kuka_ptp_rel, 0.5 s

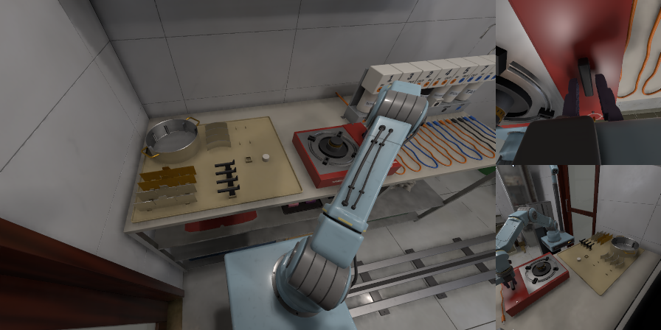R joints 45 54 -3 60 -19 78 -70, 514 -482 96, 0 0 -100, 0 -100 0, 24. Torso joints 465. Base. Head -12 51. Camera 15 169 648, 62 -13 -77, -21 -98 0

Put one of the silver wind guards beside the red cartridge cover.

PTP_REL {A1 -4.86, A2 -5.49, A3 1.75, A4 7.63, A5 -0.17, A6 -2.31, A7 0.48}
GRIP(18.5)
